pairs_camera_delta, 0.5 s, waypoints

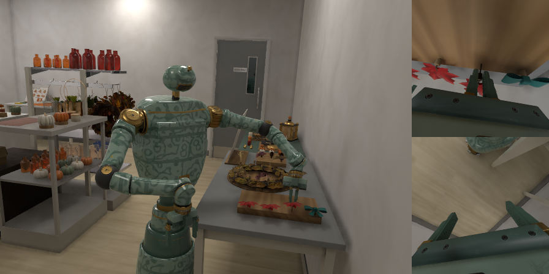R -94 403 1184, -4 98 22, 79 -10 60, 110. L 419 319 1449, -19 94 -27, 95 10 -31, 11. Base. Camera 683, 4 -98 -22

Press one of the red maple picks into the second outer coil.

R: position x=+0 y=+0 z=+0 | L: position x=+16 y=-112 z=+54 rotation rx=+0.2 ry=-4.4 rz=-0.4 grip=-4 | base forward=+0 left=+0 turn_left=+0.0
